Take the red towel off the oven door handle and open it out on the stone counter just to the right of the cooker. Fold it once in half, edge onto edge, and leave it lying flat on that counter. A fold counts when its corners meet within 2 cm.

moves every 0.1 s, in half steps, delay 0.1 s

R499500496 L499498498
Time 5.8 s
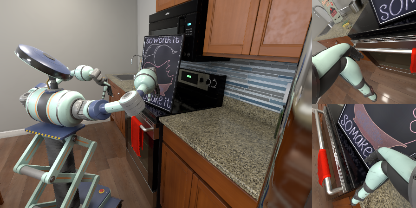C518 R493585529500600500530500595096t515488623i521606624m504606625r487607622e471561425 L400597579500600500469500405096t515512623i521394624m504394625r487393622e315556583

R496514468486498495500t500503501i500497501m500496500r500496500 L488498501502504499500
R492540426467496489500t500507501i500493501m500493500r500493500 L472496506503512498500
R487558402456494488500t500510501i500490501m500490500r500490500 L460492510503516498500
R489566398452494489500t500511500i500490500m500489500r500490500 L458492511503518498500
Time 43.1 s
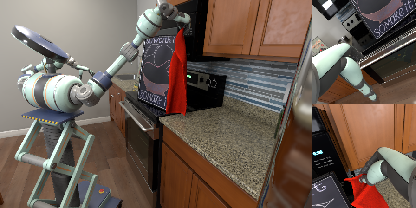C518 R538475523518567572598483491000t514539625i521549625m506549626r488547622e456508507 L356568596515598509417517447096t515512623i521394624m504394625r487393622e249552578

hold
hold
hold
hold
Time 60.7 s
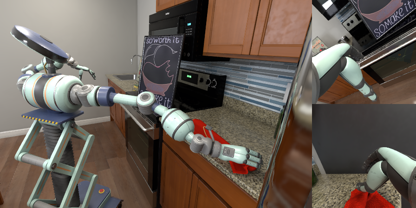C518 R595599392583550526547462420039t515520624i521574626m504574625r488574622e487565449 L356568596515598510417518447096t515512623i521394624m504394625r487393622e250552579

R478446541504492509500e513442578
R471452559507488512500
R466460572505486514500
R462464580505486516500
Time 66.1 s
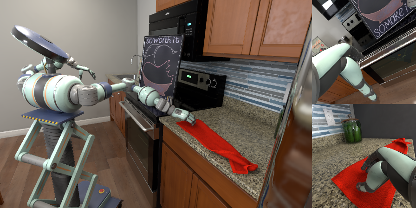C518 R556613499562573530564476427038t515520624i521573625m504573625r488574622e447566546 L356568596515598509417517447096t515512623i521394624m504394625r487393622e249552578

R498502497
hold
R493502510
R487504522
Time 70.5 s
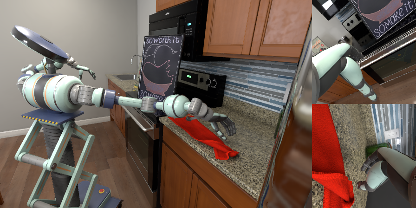C518 R589601428551573454571495570031t515524625i521570625m504570626r488571622e489581478 L356568596515598509417518448096t515512623i521394624m504394625r487393622e249552579

R508506484490490503500
R500500500
hold
hold
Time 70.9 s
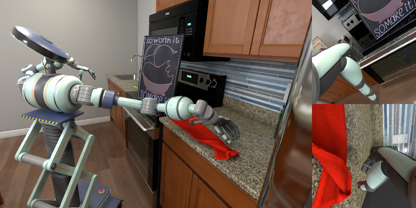C518 R590602426552571452568500573031t515524625i521570625m504570626r488571622e489581474 L356568596515598509417517447096t515512623i521394624m504394625r487393622e250552579

hold
R516516491505508506500
R529532486508514511500
R528536487508512507500
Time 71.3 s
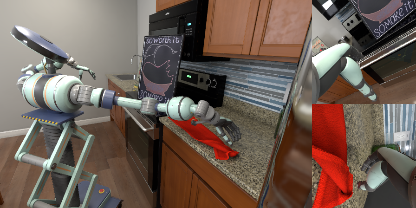C518 R593605424546575452572500570031t515524625i521570625m504570626r488571622e489579469 L356568596515598509417518447096t515512623i521394624m504394625r487393622e250552578

R517536492505508504500
R506536495502504503500
R500534497
R500522500
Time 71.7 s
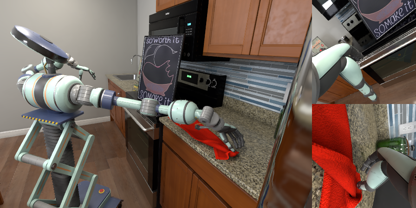C518 R595614423543577452574500567031t515524625i521570625m504570626r488571622e489580465 L356568596515598509417518447096t515512623i521394624m504394625r487393622e250552579

hold
hold
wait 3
R498500497
hold
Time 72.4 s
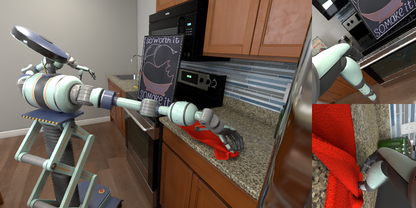C518 R595614424543577452574500567031t515524625i521570625m504570626r488571622e489580466 L356568596515598509417517447096t515512623i521394624m504394625r487393622e250552579

hold
R499500498
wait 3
R499502498
R499504498
hold
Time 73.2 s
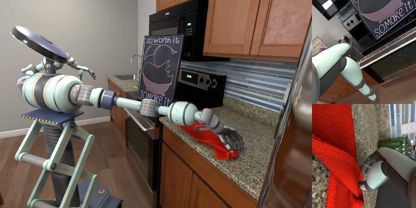C518 R595615424543577452574500567031t515524625i521570625m504570626r488571622e489580466 L356568596515598509417518447096t515512623i521394624m504394625r487393622e250552579

R500504497
hold
R499504496
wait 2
R500506497502502499500i501500500
R500506497505512494500
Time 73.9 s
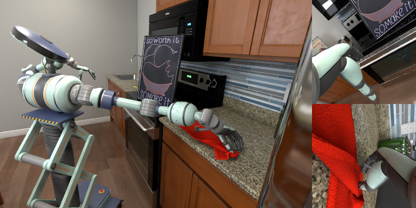C518 R595615424543577452575499566031t515524625i521570625m504570626r488571622e489580466 L356568596515598509417518447096t515512623i521394624m504394625r487393622e250552579

R500506497510518490500
R500506497507512492500
R500506497
Rt503500500
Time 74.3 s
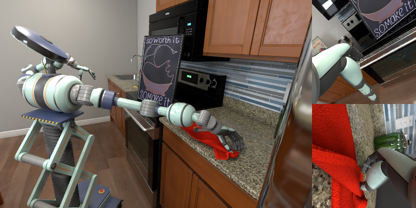C518 R595615424543576452580492560031t513524624i521570625m504570626r488571622e489582470 L356568596515598509417518447096t515512623i521394624m504394625r487393622e250552579

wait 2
Rt503501500i500499500m500498500r500498500
Rt502505500i500496500m500494500r500495500
Rr500495500
Ri500495500m500494500r500495500
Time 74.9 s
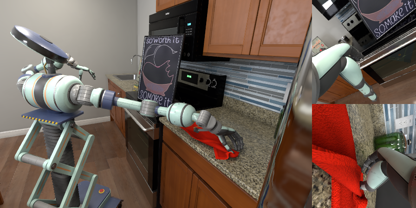C518 R595615424543576452580492560025t514527624i521569626m504565626r488566622e489582470 L356568596515598509417518447096t515512623i521394624m504394625r487393622e250552579

Rt501504501i500494500m500494500r500495500
Ri500494500m500494500r500495500
Rt501504500i500493499m500494499r500495500
Rt501507499i500491499m500494499r500495500
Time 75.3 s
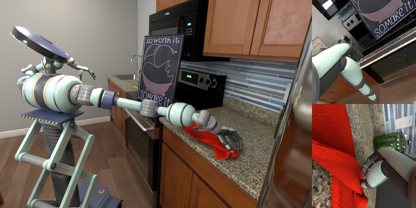C518 R595615424544576452580492560017t514531625i521566626m504558625r488561622e489582470 L356568596515598509417518447096t515512623i521394624m504394625r487393622e250552579

Rt501507499m500495500r500495500
Ri500492499m500495500r500495500
Rt501504500i500491499m500495500r500494500
Rt501504500i500491499m500495500r500494500
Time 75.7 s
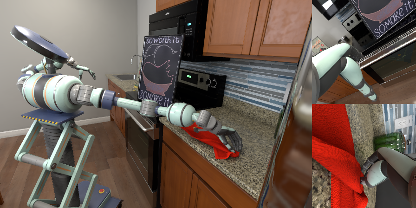C518 R595615424544576452580491560005t514537624i521563627m504551625r488554622e489582470 L356568596515598509417518447096t515512623i521394624m504394625r487393622e250552579

Ri500490499m500495500r500494500
Rt500504500i500489498r500495500
R499506496t500505500i500488498
Rt500506500i500487497
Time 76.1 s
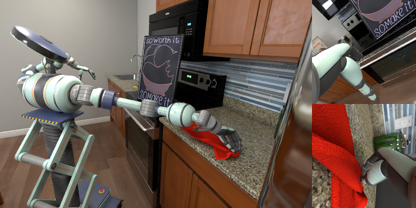C518 R595615424544576452580491560000t514539625i521558627m504547626r488548622e489582470 L356568596515598509417518447096t515512623i521394624m504394625r487393622e250552579

Rt501507500i500488497
Rt501507499i500491497
Rt502517493i499484494m501495497
Rt504533486i498476490m501491495
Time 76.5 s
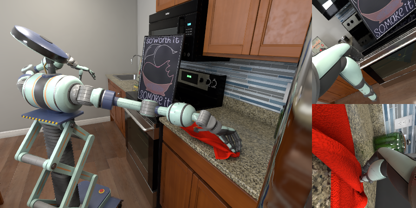C518 R595615424544576452580492560000t514540626i521555627m504547625r488547622e489582470 L356568596515598509417518447096t515512623i521394624m504394625r487393622e250552579

Rt506543478i497471486m501489493
hold
Rm502492495
Rt505540479
